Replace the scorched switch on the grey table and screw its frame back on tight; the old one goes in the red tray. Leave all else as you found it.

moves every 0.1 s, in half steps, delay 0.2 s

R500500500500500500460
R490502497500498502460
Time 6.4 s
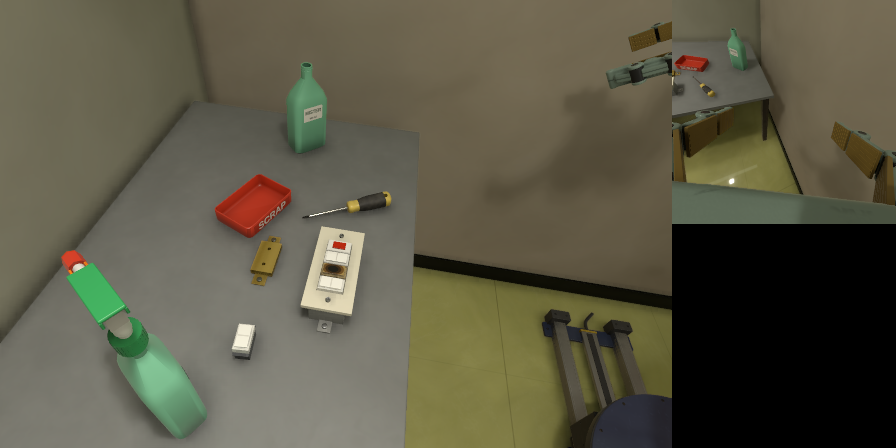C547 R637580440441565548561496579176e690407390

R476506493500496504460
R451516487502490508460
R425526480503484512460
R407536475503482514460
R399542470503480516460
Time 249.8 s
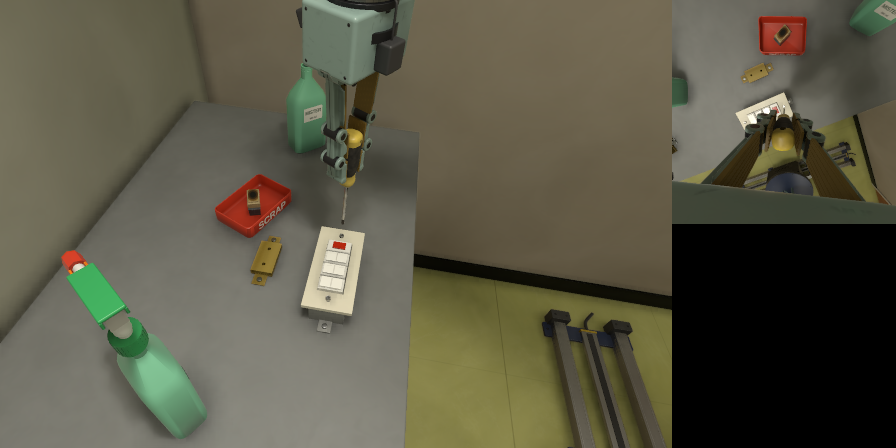C547 R503598375500600500565500576031e591456323

R500524500
R500518500500504500500
R500508500500520500500
R502504502500540500500
R502504502500560500500
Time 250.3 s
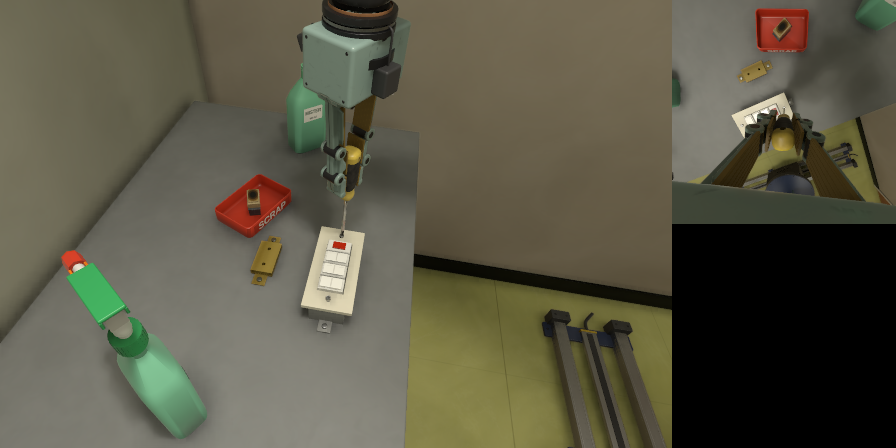C547 R503605374500600500567500574031e590459324

R502504502500574500500
R502506502500578500500
R504506500500578500500
R504506500500580500500
R502506500500580500500
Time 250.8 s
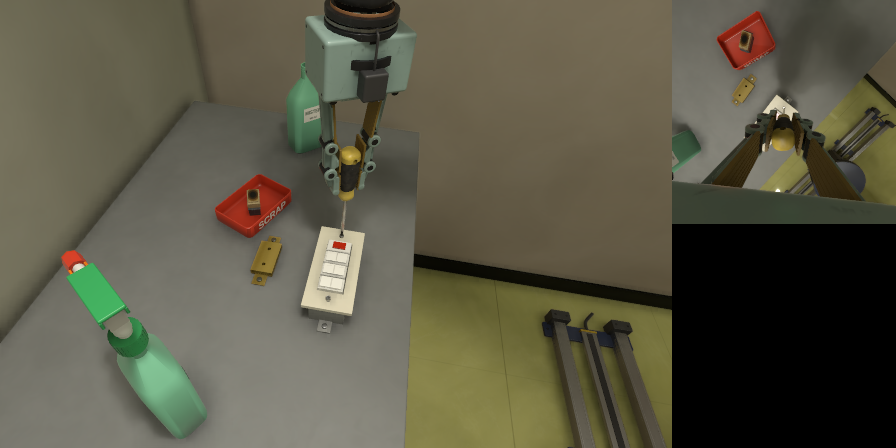C547 R504605375500600500598500522031e591458324

R502504500500578500500
R504502498500578500500
R504502498500578500500
R502502500500580500500
R500502500498580500500
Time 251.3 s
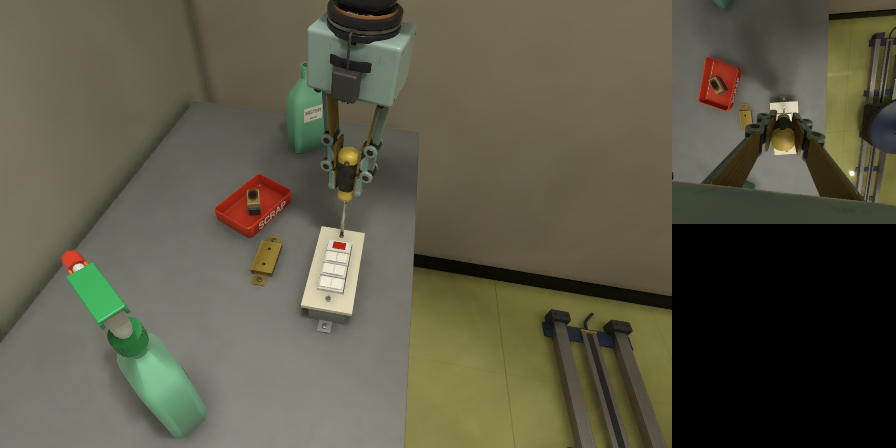C547 R504605375499600500587501451031e591457324

R500502498500580500500
R500502498500580500500
R502502496500578500500
R500502498500564500500
R500502498500548500500
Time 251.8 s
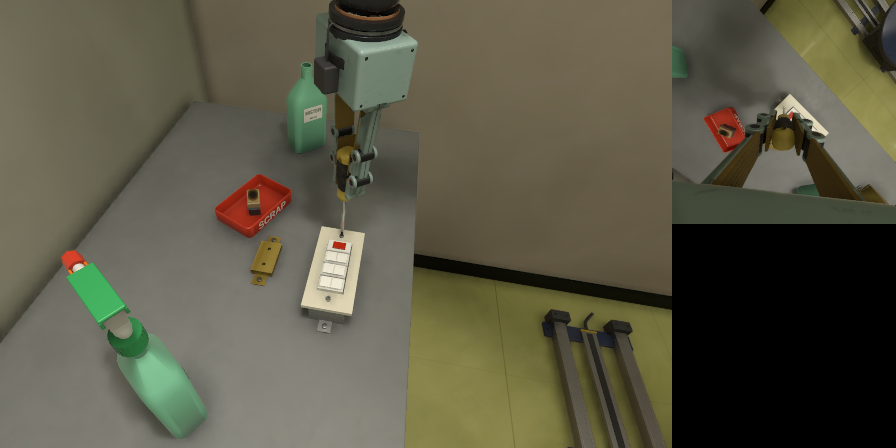C547 R505605374500600501533501406031e591457324

R500502500500528500500
hold
hold
R500502500500508500500
hold
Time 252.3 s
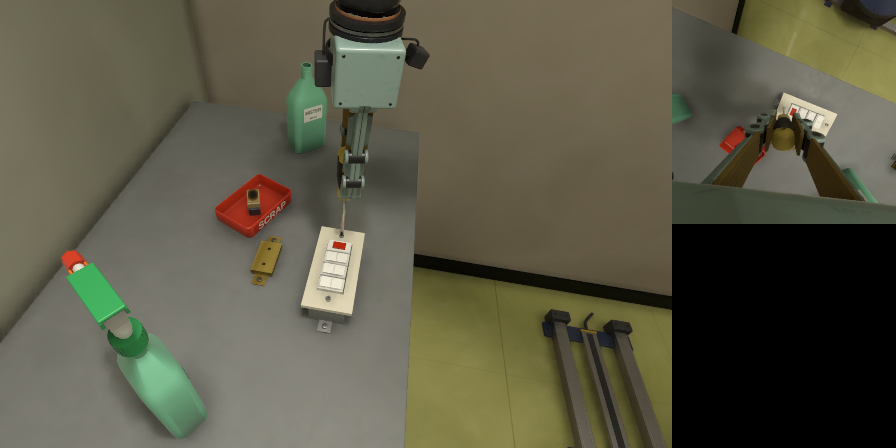C547 R505605374500600500507500400031e591457324

hold
R500502500500504500500
R500502500500502500500
R500496500
R498488500500500500500
R498476500500498500500
R500462502500492500500
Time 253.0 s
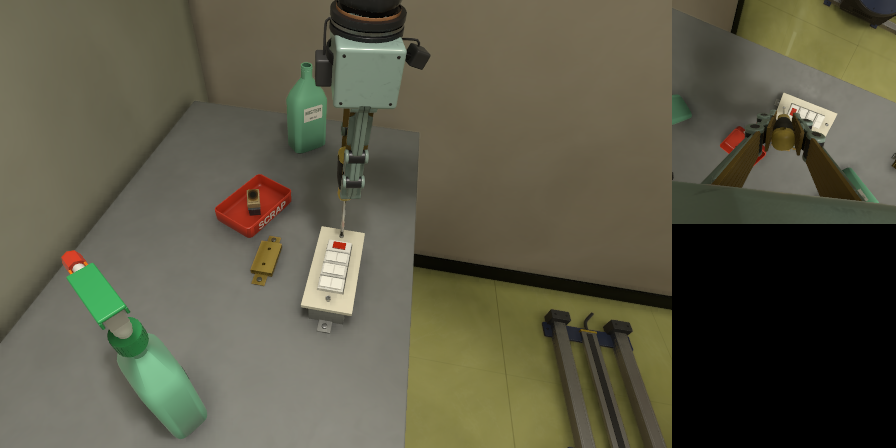C547 R505605374500600500507500400031e591456324

R500462502500470500500
R498468500500446500500
R497476486500432500500
R494484468500424500500
R489492449500420498500
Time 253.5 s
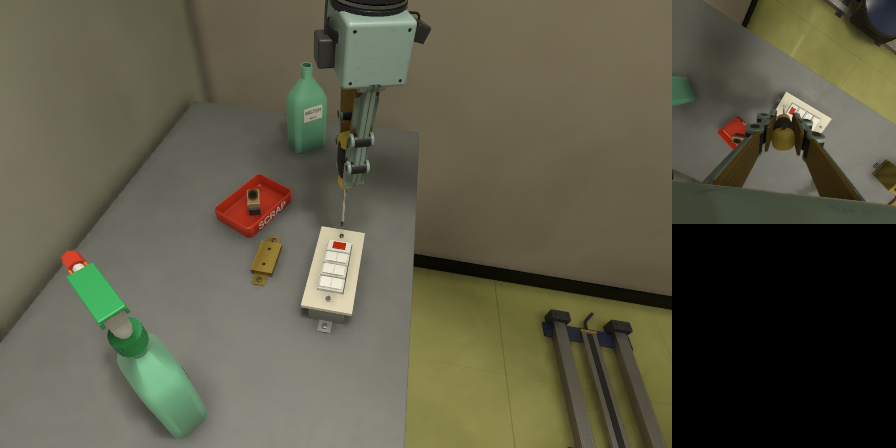C547 R505596374499600500535501406031e593451322

R487496439500420498500
R486500435500420498500
R486500435498420500500
R486500433498420500500
R488500435498420500500
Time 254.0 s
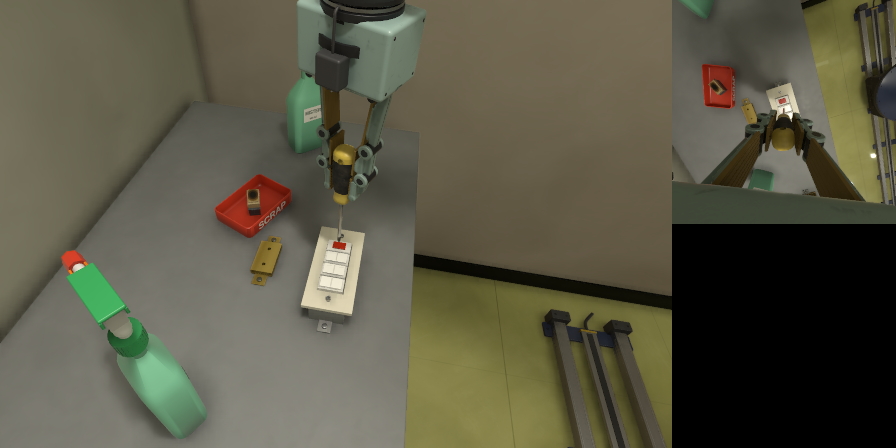C547 R501595359500600501590500456031e591448313

R488498435498420500500
R487498437498420500500
R489498451498420500500
R492498470498420500500
R495500486496422500500
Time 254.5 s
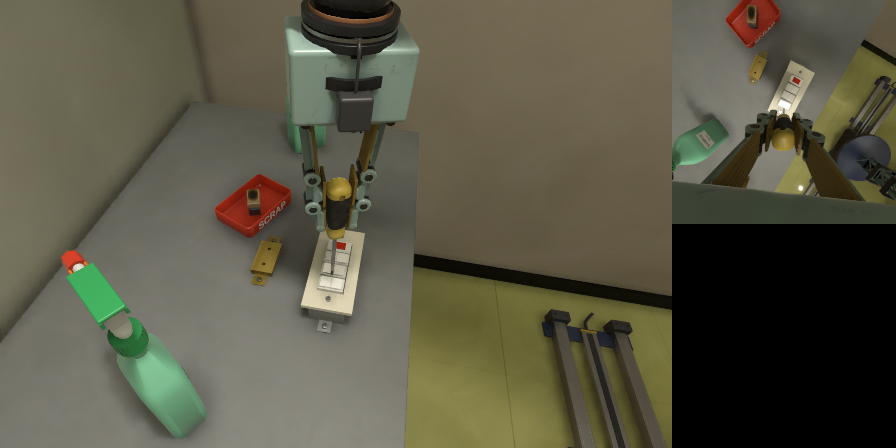C547 R498595342500600500595500530031e589445303

R496500494498424500500
R498500498498438500500
R498500498500456500500
R500500500500476502500
hold
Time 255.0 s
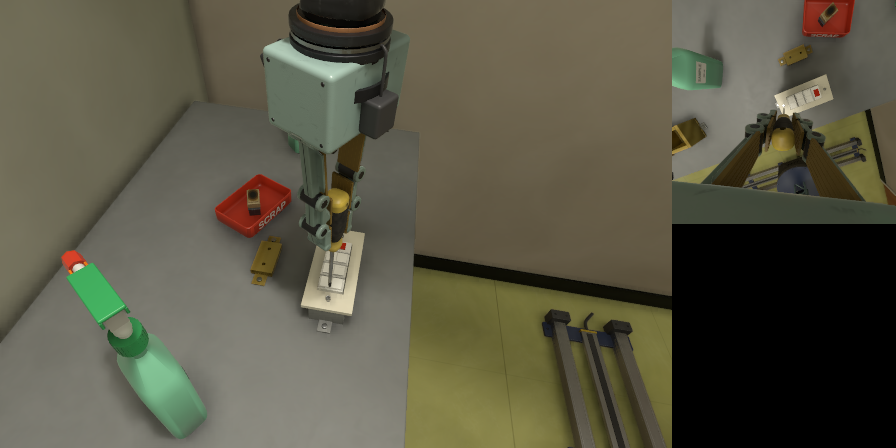C547 R497595339501600499557500582031e588446303

hold
hold
hold
hold
hold
R500510500
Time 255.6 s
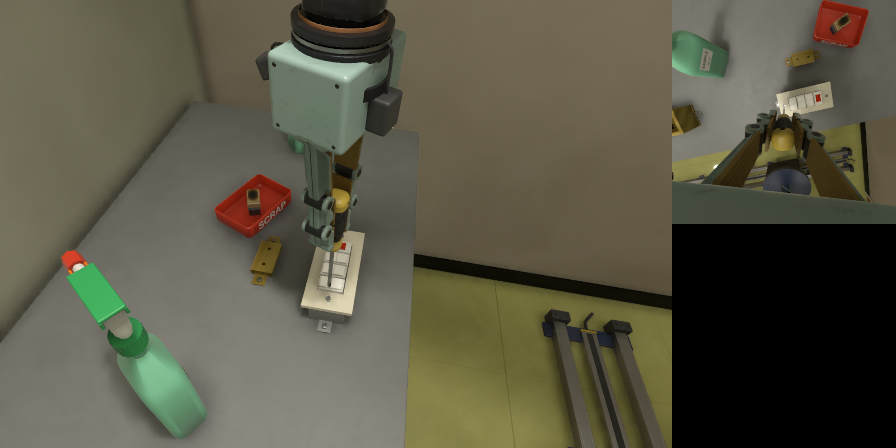C547 R497595339500600499551501586031e588445303

R500522500500502500500
R500534500
R500534500502502500500
R500526500
R500518500
R500508500
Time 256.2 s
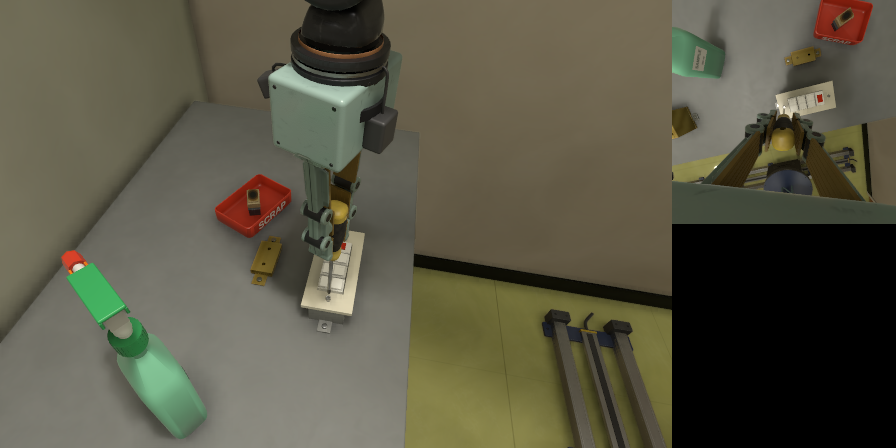C547 R497602339500600500552500585031e586449303

R500506500
hold
hold
R500504500500516500500
R502504502500536500500
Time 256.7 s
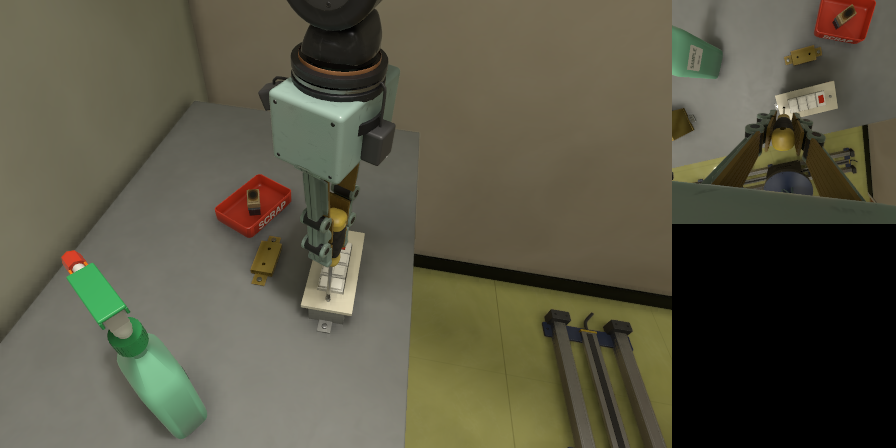C547 R497604339500600499553500585031e585450304

R502506502500556500500
R502506502500570500500
R502506500502578500500
R504506500502580500500
R504506500500580500500
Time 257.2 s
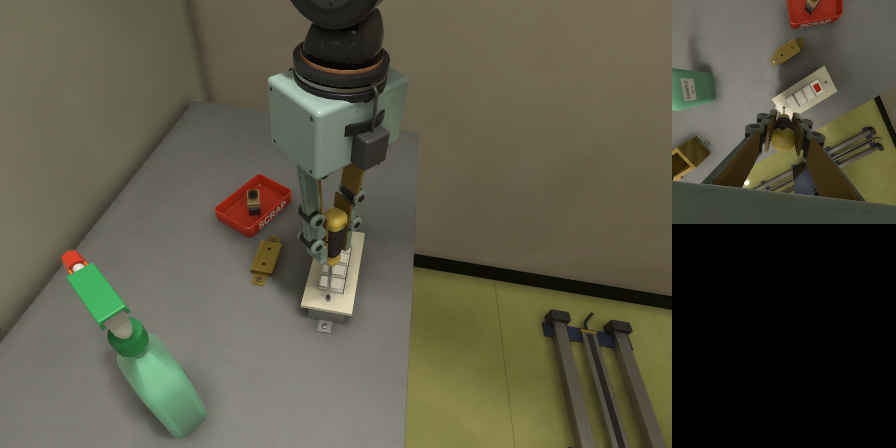C547 R497604339500600499585501553031e586450304

R504506502500580500500
R502506500500580500500
R502506500500580500500
R502506500500578498500
R502506500500580500500
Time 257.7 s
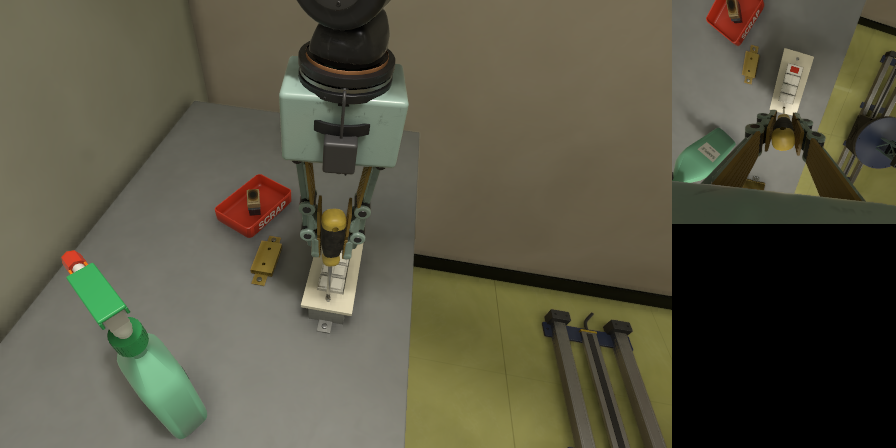C547 R498604339499600500598501481031e586449304

R504506498502580500500
R502506498502578500500
R500506498500578498500
R502506498500580500500
R502506496500580500500
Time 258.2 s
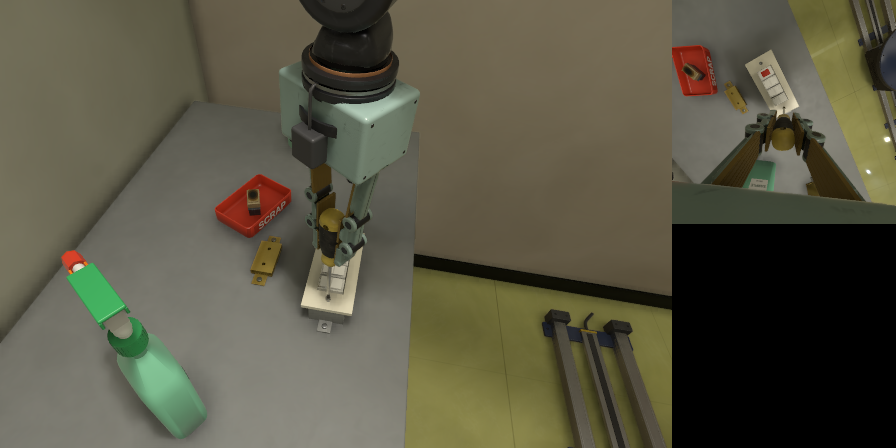C547 R499604339500600500560500420031e586448303

R502506496500580500500
R500506496500580498500
R500506496500578500500
R500506498500578500500
R500506498500580500500
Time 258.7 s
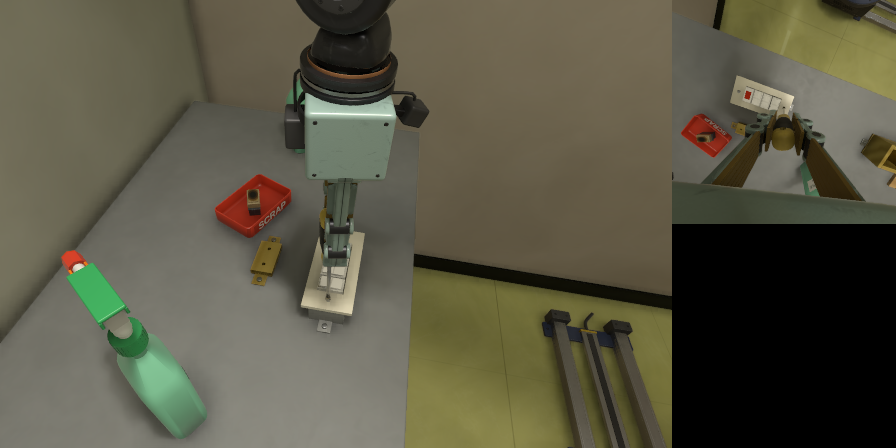C547 R499604338500600501490501401031e586448303

R500506498500580500500
R498504498500578500500
R498504498500578500500
R498504498500580500500
R498504500500580502500
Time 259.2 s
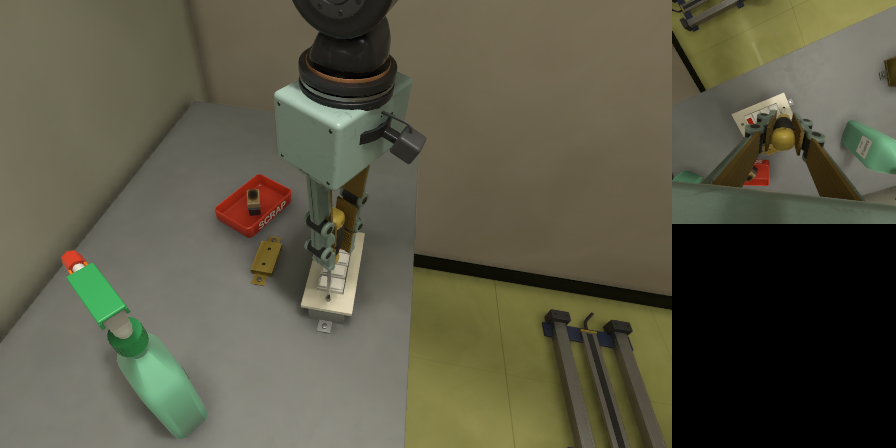C547 R499604337501600500426501433031e586449302

R498504500498580500500
R496504502498580500500
R498504500500580500500
R498504500502580500500
R498504500500576500500
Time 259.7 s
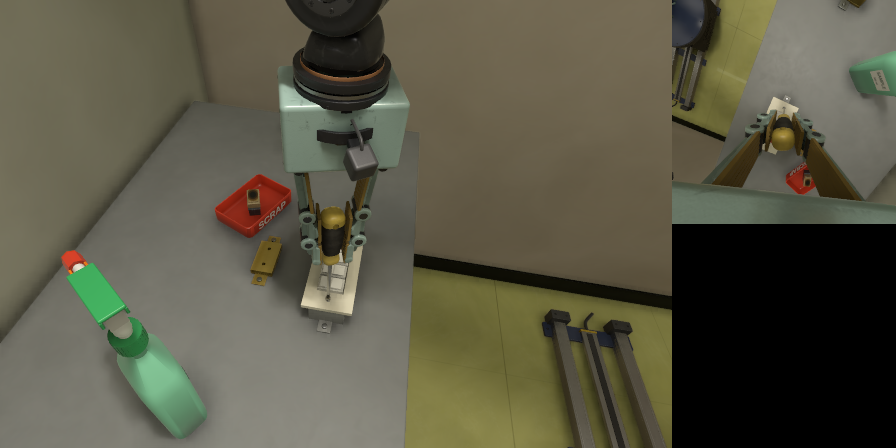C547 R498604337501600500400501502031e585449303

R498504502500562500500
R500502502500544502500
R500502500500524500500
R500502500500508500500
hold
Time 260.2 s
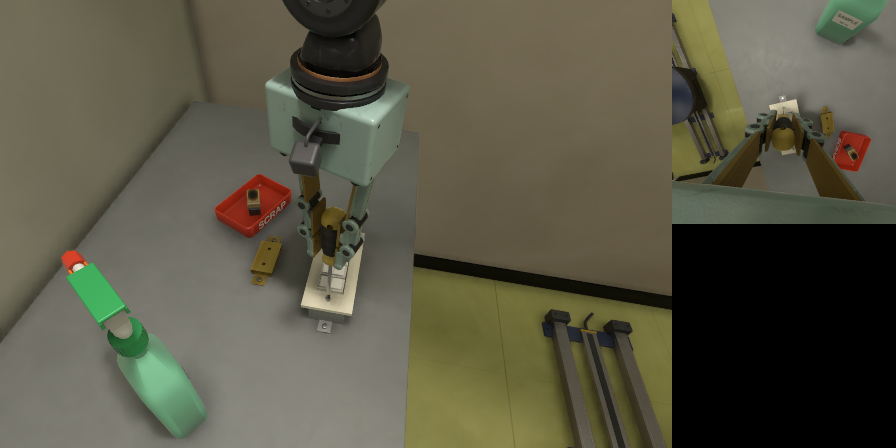C547 R497604337500600500416500555031e585449303

hold
R500498500
R500494500500498500500
R500486500500486500500
R502484500500470500500
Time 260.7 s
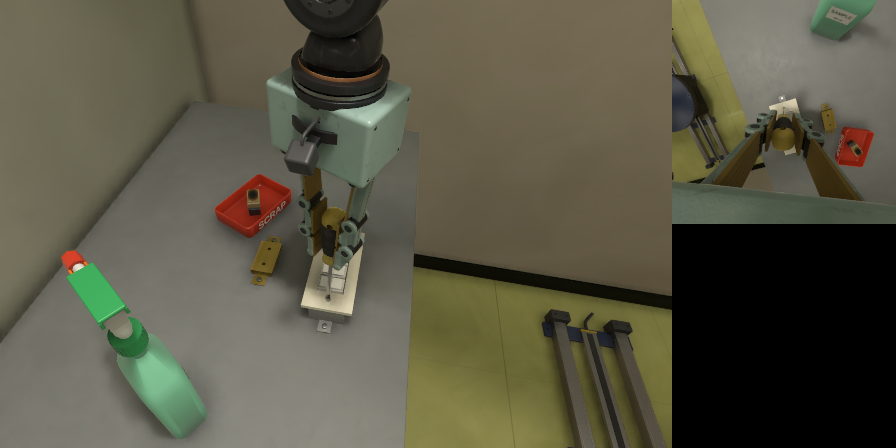C547 R497604337501600500417500556031e585449302

R502486500500450500500
R502492500500432500500
R502492500500422498500
R504494500500422498500
R504492500500422500500
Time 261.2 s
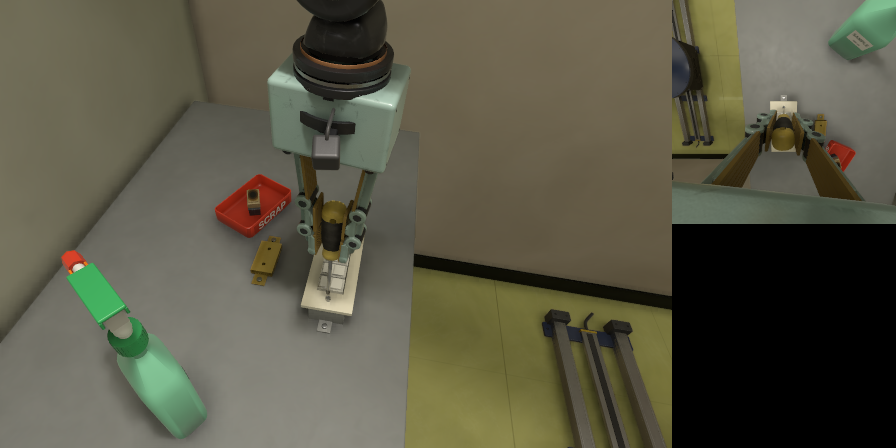C547 R498601337500600500401500515031e587447302

R502492500500422500500
R502492502500422500500
R502494502500422498500
R504492502500422500500
R502492502500422500500
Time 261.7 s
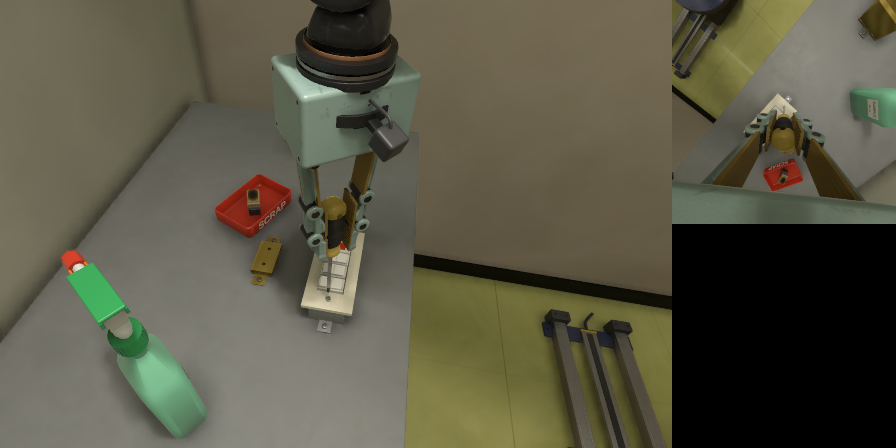C547 R498599337500600501417501444031e587446302

R502492502500420500500
R502494502500420500500
R502494504500422500500
R500494504500422500500
R500494502500422498500
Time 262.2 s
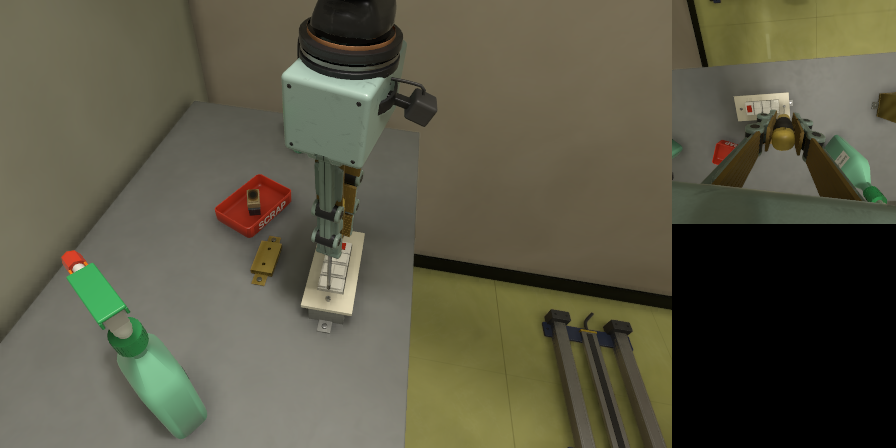C547 R499597338500600501477501403031e589444302

R500496502500422498500
R498498502500422500500
R498500504500422500500
R498498502500422500500
R498498502500422500500
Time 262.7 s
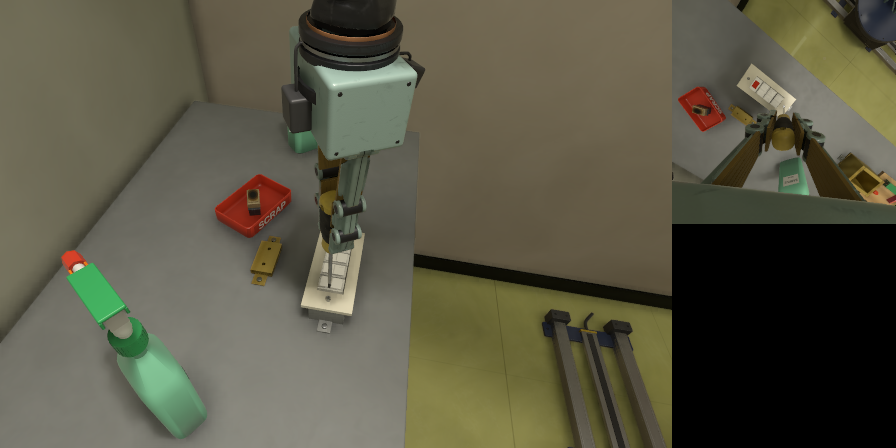C547 R499596339500600500549500413031e589444302

R498500502500422500500
R498500502500422500500
R498500502500422500500
R496498500500422502500
R496500500500422502500
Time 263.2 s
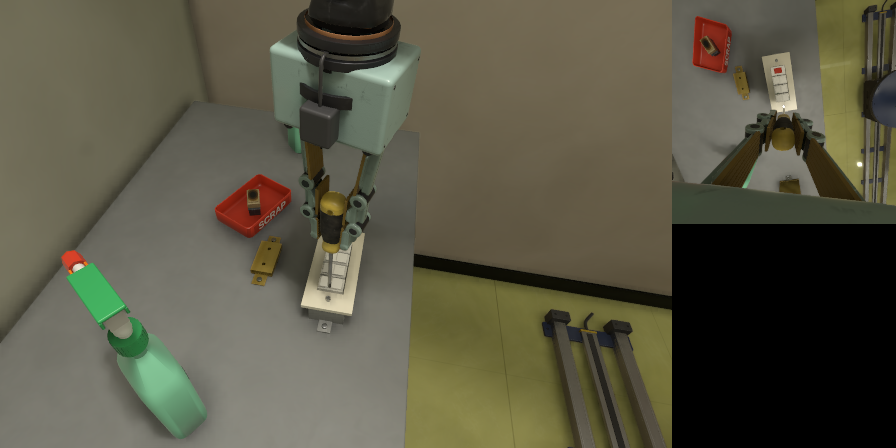C547 R498596339500600500595500469031e588445303

R498500500500420500500
R496500500500420500500
R496500498500422500500
R498500498500422500500
R498498498500424500500
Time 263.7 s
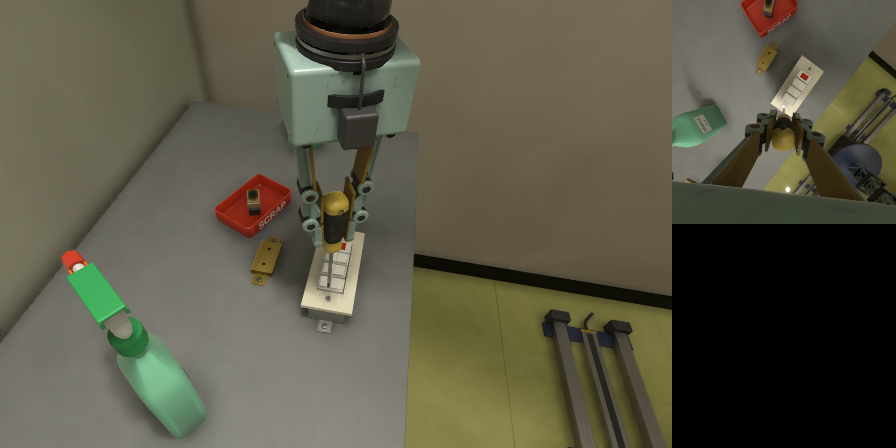C547 R497596339499600500591501542031e588445303

R498498498500438500500
R500500498500456500500
R500500500500476500500
R500500500
hold
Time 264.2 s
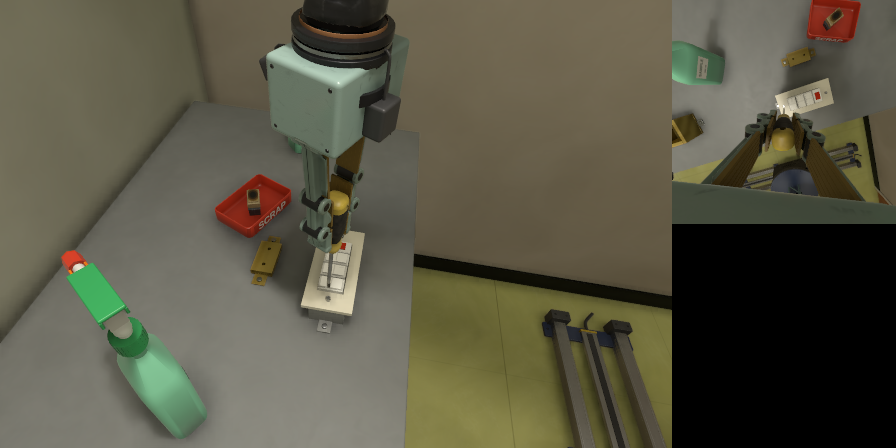C547 R497596339500600500554500584031e588445302

hold
R500510500
R500522500
R500532500
R500532500
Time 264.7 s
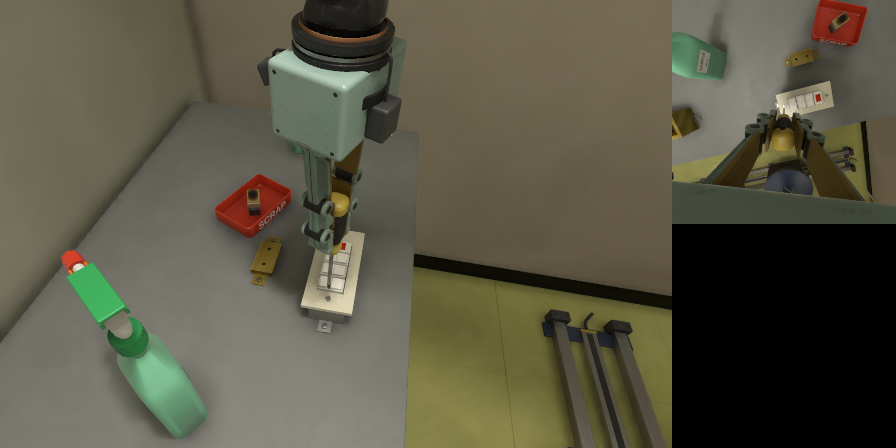C547 R497598339500600500553500585031e587447303

R500524500500500500500
R500516500500504500500
R502508500500520500500
R502504502500540500500
R502502502500558500500
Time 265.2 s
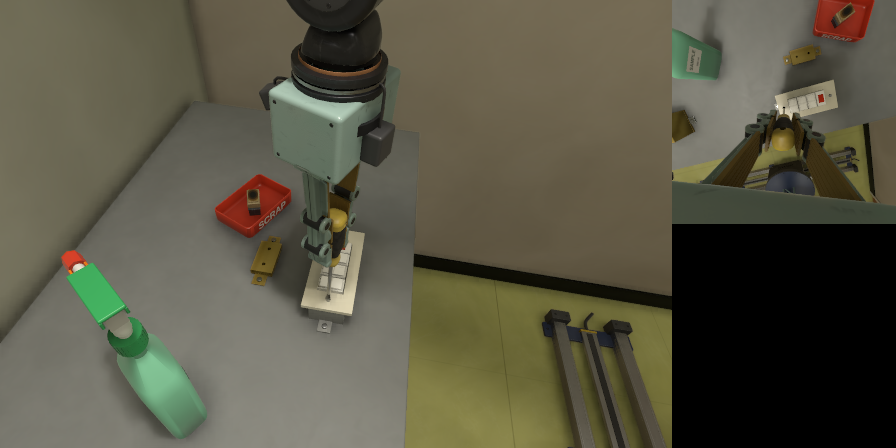C547 R497604339500600500559500581031e585450304

R502502502500572500500
R502502500500578500500
R502502500500578500500
R502502500500578498500
R502502500500578500500
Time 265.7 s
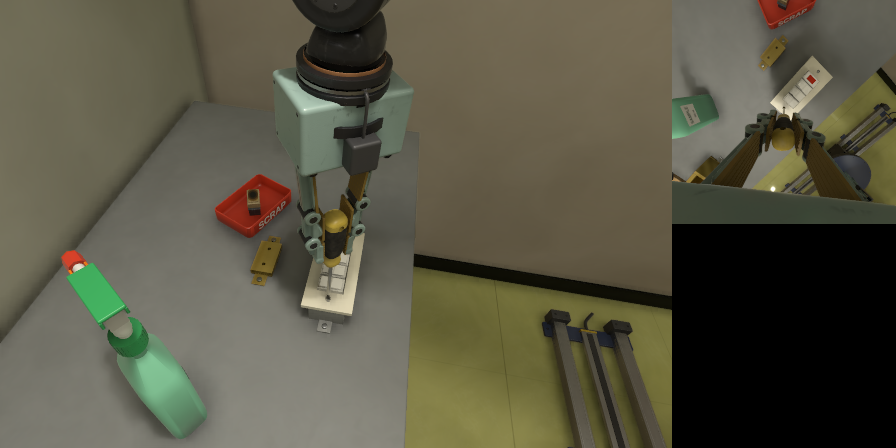C547 R498604339499600500596501529031e586449304

R504502500500578500500
R504502500500576500500
R502502500498576498500
R502502498500578498500
R504502498500578500500
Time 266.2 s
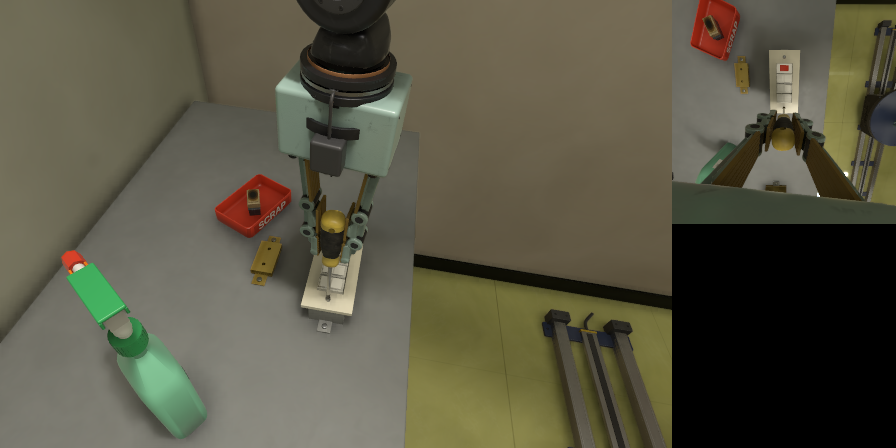C547 R498604339500600500590500457031e586449304

R502502498500576500500
R502502498500576500500
R500502498500578498500
R502502498500578500500
R500502498500578500500
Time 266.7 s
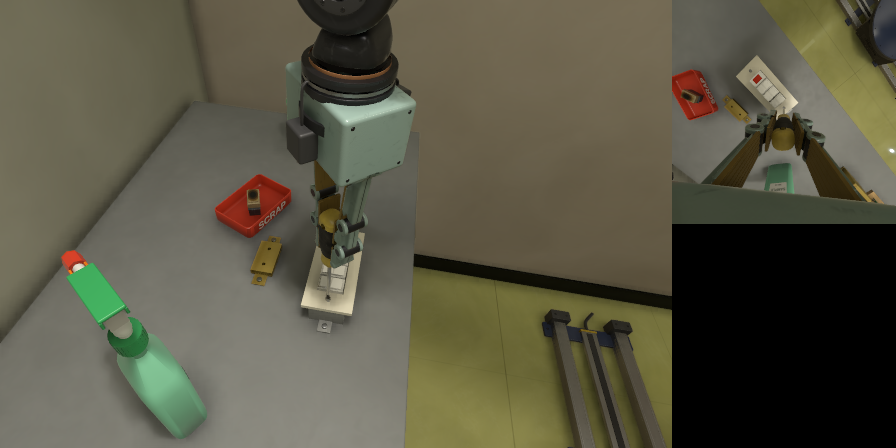C547 R499604338500600501538501407031e586448303

R500502498500578500500
R500502498500576500500
R500502498500576500500
R500502498500578500500
R498502498500578498500
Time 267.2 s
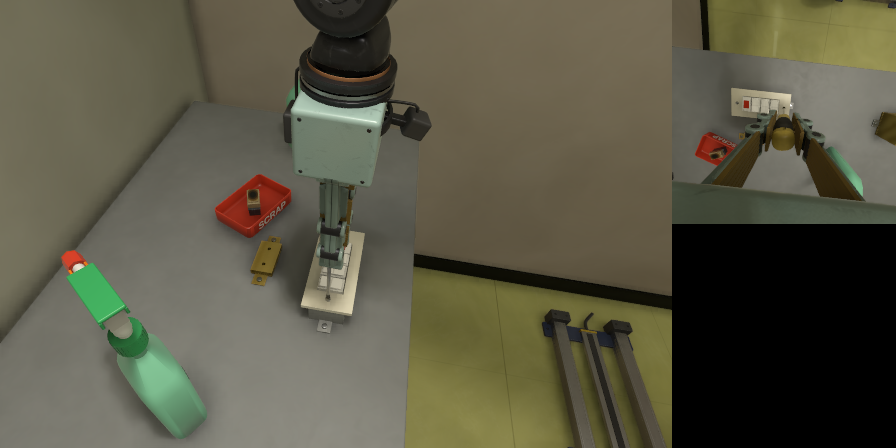C547 R499604338499600501466500406031e586448303

R498502498500576500500
R498502498500576500500
R498502500500578500500
R496502500500578500500
R498502498500578500500
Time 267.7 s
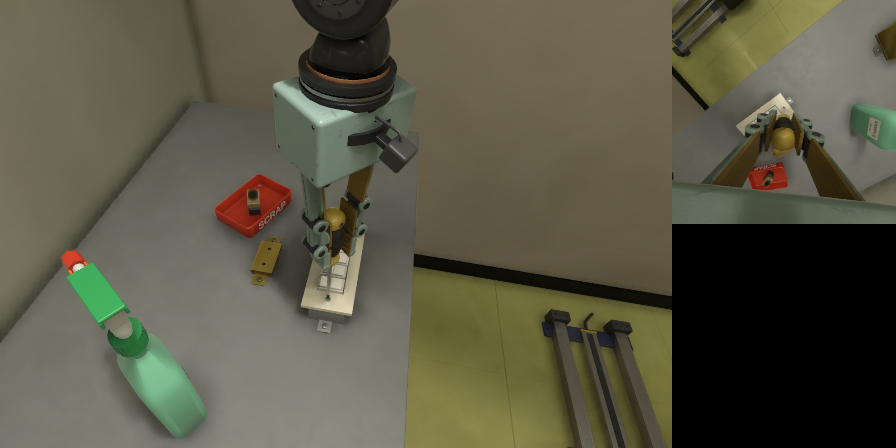C547 R498604337501600500412501453031e586449302

R496502500500578500500
R496502500500578500500
R498502500500578500500
R498502502500574500500
R498502502500560500500
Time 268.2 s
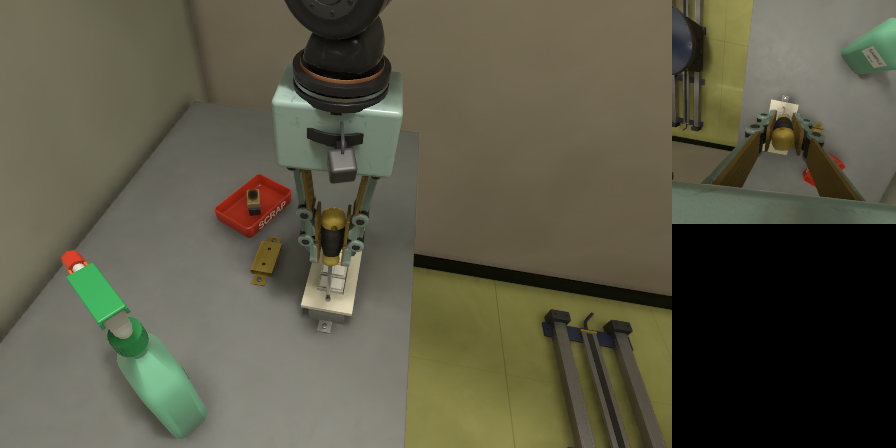C547 R498604337501600500403500525031e585449302

R500502502500544500500
R500502502500524500500
R500502500
hold
hold
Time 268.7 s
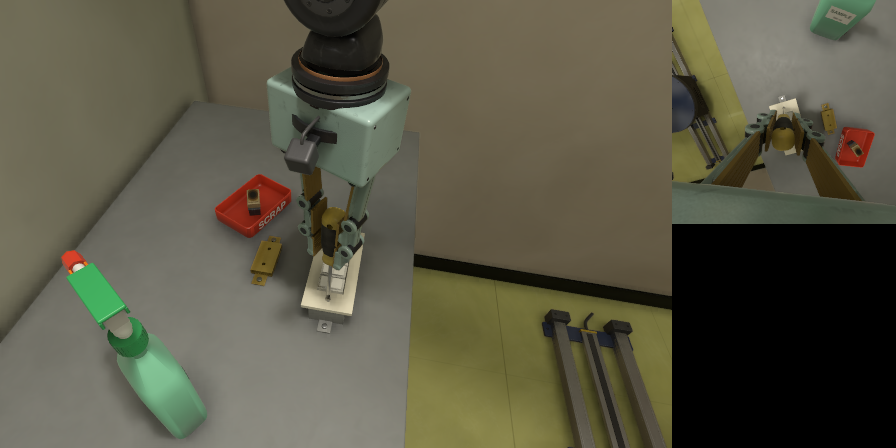C547 R497604337500600500418500557031e585450303

R500498500
R500494500500496500500
R500486500500484500500
R500482500500468500500
R502486500500448500500
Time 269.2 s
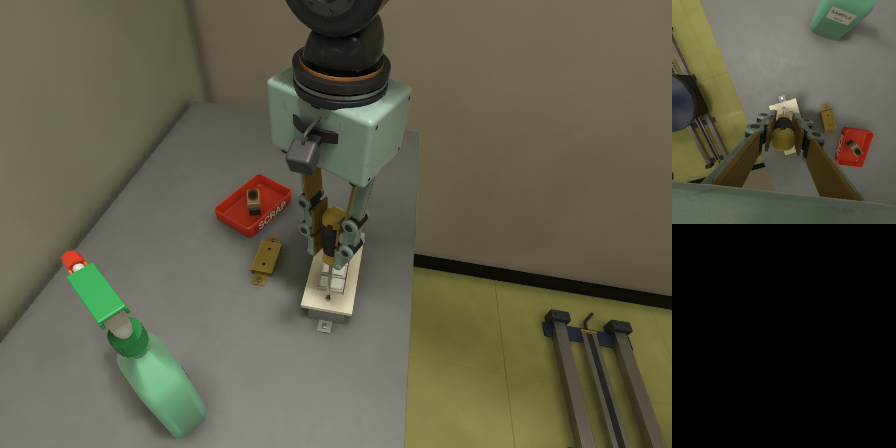C547 R497603337500600500415500552031e586449302

R502492500500430498500
R504494500500422498500
R502492500500422500500
R502492500500424500500
R504492500500422500500
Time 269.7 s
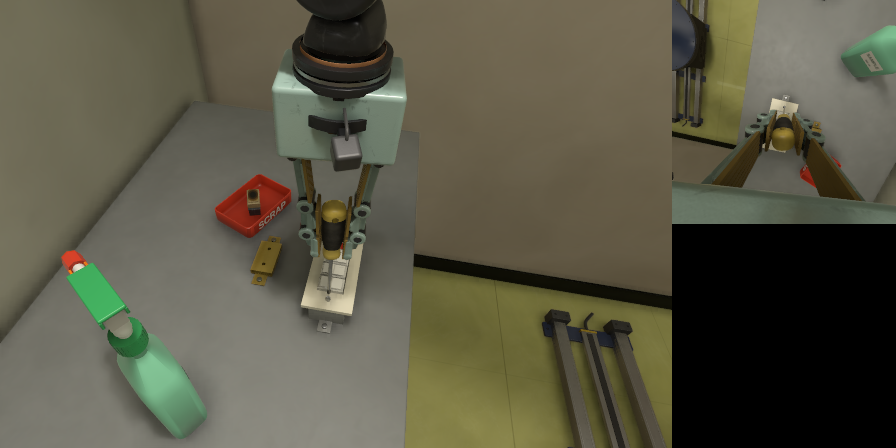C547 R498600337500600500400500492031e587447302

R504494500500422500500
R504492502500422500500
R502492502500422498500
R502492502500422498500
R502492502500422500500
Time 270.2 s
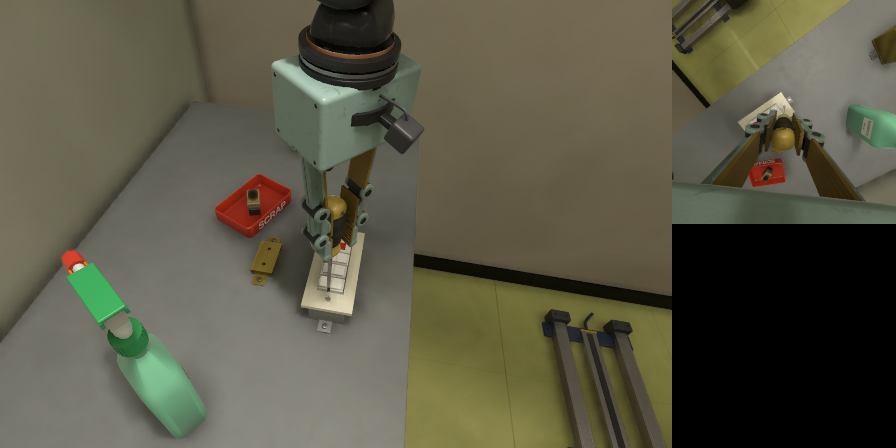C547 R499599337500600501432501427031e588445302

R502494504500422500500
R500494504500422500500
R500494502500422500500
R500494502500422500500
R500496504500422500500
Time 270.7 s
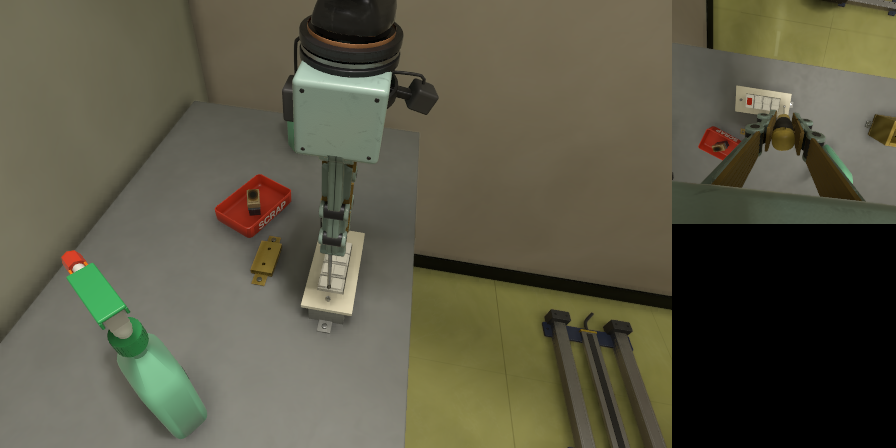C547 R499597338500600501499501400031e589444302

R498498504500422500500
R498498502500422500500
R498500502500422500500
R498500502500422500500
R498500502500422500500
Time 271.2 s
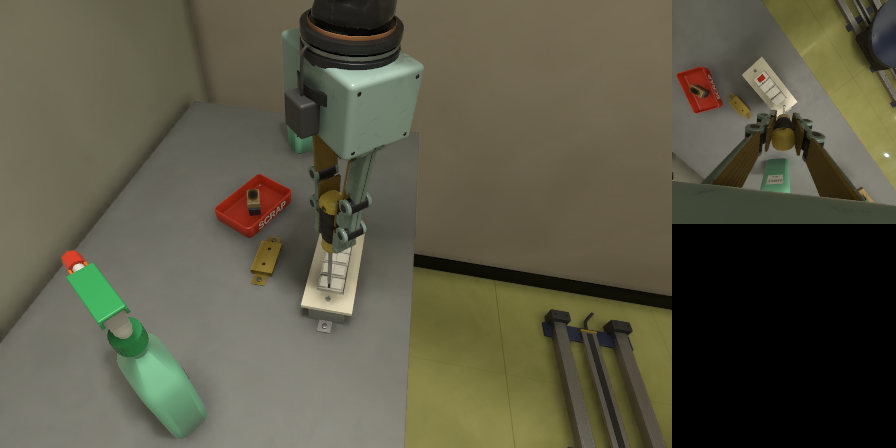C547 R499596339500600500567500426031e589444302

R498498502500422500500
R496500500500422500500
R496500500500422500500
R498500500500422500500
R498498500500420500500
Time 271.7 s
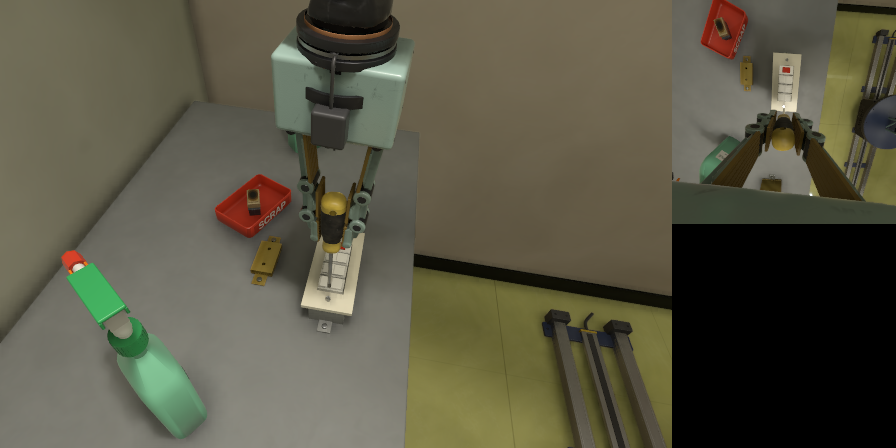C547 R498596339500600500600500491031e588445303

R498498500500420500500
R496500498500422500500
R496500498500422500500
R498500498500424500500
R500498498498438500500
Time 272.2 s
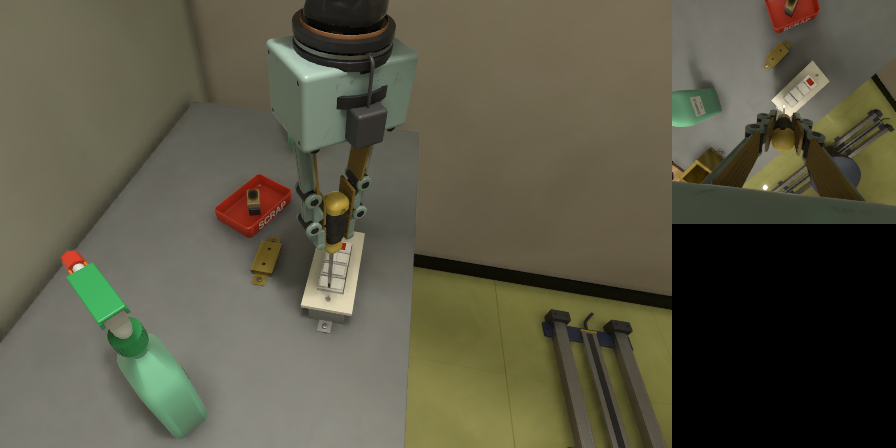C547 R497596339500600500579500561031e588446303

R498500500498456500500
R498500500500476500500
hold
hold
hold
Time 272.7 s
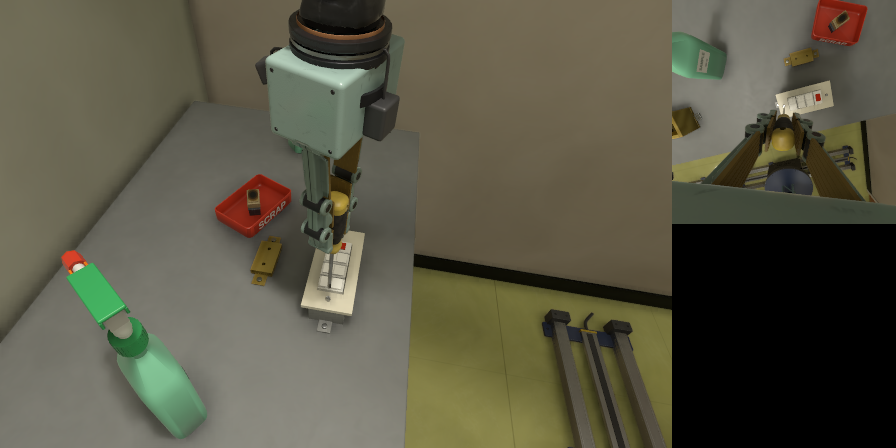C547 R497596339500600500553500585031e588446303

R500510500
R500522500
R500532500
R502532500
R502526500
